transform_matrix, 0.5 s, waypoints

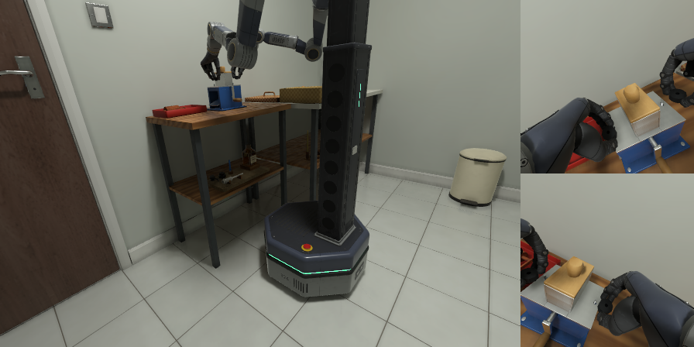R 568 -88 973, 6 25 -97, 100 -2 6, 21, tips 15 30 124, 24 65 125, 7 67 125, -10 41 57, -21 40 52. L 560 72 972, 6 -26 -96, -100 -2 -6, 21, tips 16 -30 125, 24 -65 125, 6 -66 126, -10 -41 57, -22 -41 51. Base. Camera -515 917 950, 64 -67 -37, -74 -67 -6
right matrix: 0.005 0.998 0.064 0.568 0.967 -0.021 0.254 -0.088 0.255 0.061 -0.965 0.973; gripper: 0.021; thumb: 0.015 0.030 0.124; index: 0.024 0.065 0.125; middle: 0.007 0.067 0.125; ring: -0.010 0.041 0.057; little: -0.021 0.040 0.052
left matrix: 0.003 -0.998 0.060 0.560 -0.966 -0.018 -0.258 0.072 0.258 -0.057 -0.964 0.972; gripper: 0.021; thumb: 0.016 -0.030 0.125; index: 0.024 -0.065 0.125; middle: 0.006 -0.066 0.126; ring: -0.010 -0.041 0.057; little: -0.022 -0.041 0.051
base: 0.000 0.000 0.000

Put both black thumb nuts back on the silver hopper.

right matrix: 0.002 0.997 0.071 0.589 0.967 -0.021 0.256 -0.070 0.257 0.068 -0.964 0.973; gripper: 0.006; thumb: 0.016 0.044 0.120; index: 0.023 0.059 0.123; middle: 0.006 0.059 0.122; ring: -0.010 0.043 0.056; little: -0.021 0.041 0.052
left matrix: -0.006 -0.998 0.070 0.588 -0.965 -0.012 -0.262 0.068 0.262 -0.069 -0.963 0.972; gripper: 0.007; thumb: 0.016 -0.044 0.121; index: 0.023 -0.059 0.124; middle: 0.006 -0.058 0.123; ring: -0.010 -0.043 0.056; little: -0.021 -0.041 0.051
